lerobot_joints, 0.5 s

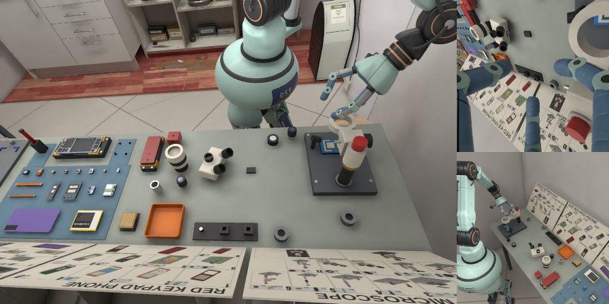R joints 1 24 111 -35 71 17, 360 -144 1038, -40 -54 -74, 90 -8 -43, 54, tips 0 -35 146, 30 17 146, -30 17 147. Torso joints 311. Base. Camera 576 -629 1514, -52 34 -79, 67 73 -13
{"j1.pos": 1.2, "j2.pos": 24.5, "j3.pos": 110.8, "j4.pos": -35.5, "j5.pos": 71.3, "j6.pos": 17.1, "grip.pos": 38, "thumb_x.pos": 0.0, "thumb_y.pos": -35.2, "thumb_z.pos": 146.3, "index_x.pos": 30.3, "index_y.pos": 17.3, "index_z.pos": 146.4, "middle_x.pos": -30.2, "middle_y.pos": 17.3, "middle_z.pos": 146.6, "t1.pos": 311.0, "forward.pos": 0.0, "left.pos": 0.0, "turn_left.pos": 0.0}

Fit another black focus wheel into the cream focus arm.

{"j1.pos": 1.1, "j2.pos": 25.0, "j3.pos": 110.0, "j4.pos": -35.4, "j5.pos": 71.7, "j6.pos": 16.9, "grip.pos": 38, "thumb_x.pos": 0.0, "thumb_y.pos": -35.2, "thumb_z.pos": 146.2, "index_x.pos": 30.8, "index_y.pos": 17.9, "index_z.pos": 146.3, "middle_x.pos": -29.9, "middle_y.pos": 17.9, "middle_z.pos": 146.6, "t1.pos": 310.7, "forward.pos": -98.3, "left.pos": -27.0, "turn_left.pos": -0.4}
